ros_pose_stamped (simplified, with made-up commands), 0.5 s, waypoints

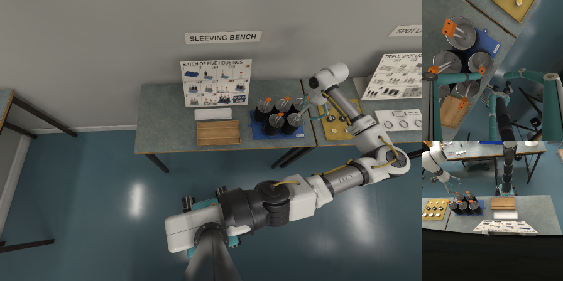R 383 -609 246, -13 3 -99, -97 19 13, 57, tips 0 -35 187, 30 18 186, -30 18 186. Base. Camera 34 -27 1159, 35 -8 -93, -24 -97 -1
pose: {position: {x: 0.3827, y: -0.6091, z: 0.2460}, orientation: {x: 0.635, y: -0.770, z: -0.052, w: 0.041}}
gripper: {position: 0.0574}
thumb: {thumb_x: 0.0000, thumb_y: -0.0353, thumb_z: 0.1868}
index: {index_x: 0.0301, index_y: 0.0176, index_z: 0.1858}
middle: {middle_x: -0.0304, middle_y: 0.0175, middle_z: 0.1857}
base: {forward: 0.0000, left: 0.0000, turn_left: 0.000}

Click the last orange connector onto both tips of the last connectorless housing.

pose: {position: {x: 0.2863, y: -0.5895, z: 0.2848}, orientation: {x: 0.634, y: -0.770, z: -0.054, w: 0.041}}
gripper: {position: 0.0630}
thumb: {thumb_x: 0.0000, thumb_y: -0.0380, thumb_z: 0.1880}
index: {index_x: 0.0327, index_y: 0.0189, index_z: 0.1881}
middle: {middle_x: -0.0331, middle_y: 0.0189, middle_z: 0.1881}
